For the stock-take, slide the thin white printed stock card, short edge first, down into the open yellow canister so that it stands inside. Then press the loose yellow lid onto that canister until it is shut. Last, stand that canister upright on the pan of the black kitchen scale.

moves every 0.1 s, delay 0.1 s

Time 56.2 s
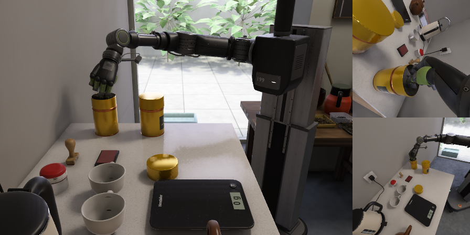C523 R438582488465594502503503400000t516545613i525558611m507555615r488548555l474545550e510546558

hold
hold
Rt501509497i500497499m499494497
Rt500502500i500499500m500499500
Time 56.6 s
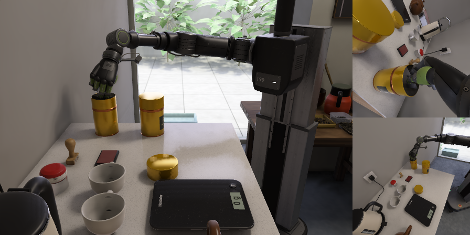C523 R438582488465594502503503400000t516544613i525558611m507555615r488548555l474545550e510546558

Rt500499500i500501500m500501500
Rt500499500i500501500m500502500
Rt500499500i500502500m500502499
Rt500498500i500503501m500503500
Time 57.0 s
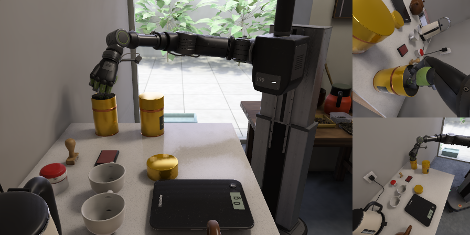C523 R437582488466594502503503400000t515542613i525559612m507557615r488548555l474545550e510546558

R502499500t500492500i500508502m500509500r500499502l500500501
Rt501493500r500498503l500499504
Rr500499506
Ri500501500m500502500l500499505
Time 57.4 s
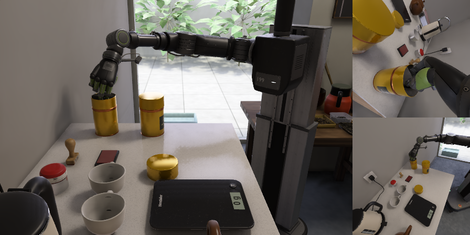C523 R438582488466594502503503400013t516536613i525566613m507565615r488546558l474544553e510546559

Ri500498500
Rr500500503l500500503
R501496500t500499500i501500500
R501491500i500501500
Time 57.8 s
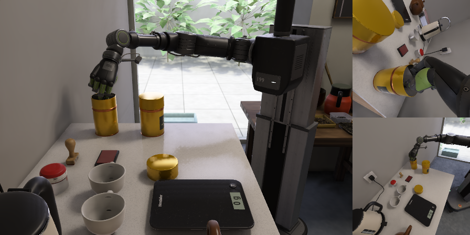C523 R438582488466594502503503400014t516535613i525565613m507566615r488546563l474544557e510546559

R502482500t500497500i500503501m500503500
R503470500
R507464495500498501500t500495500i500504501m500505500
R517469483499494503500t500491500i500509501m500509500
